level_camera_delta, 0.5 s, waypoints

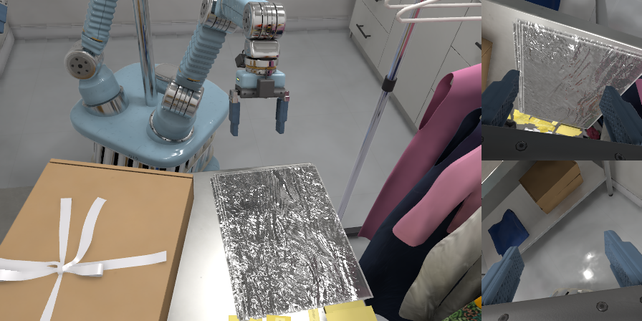R -662 622 1060, -2 65 -76, -92 28 27, 94. L 73 614 696, 1 92 -40, 97 9 23, 94. Camera 1545, 4 72 70, 100 -6 0

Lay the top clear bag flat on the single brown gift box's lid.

R500500500500500500500 L520500502503507491500
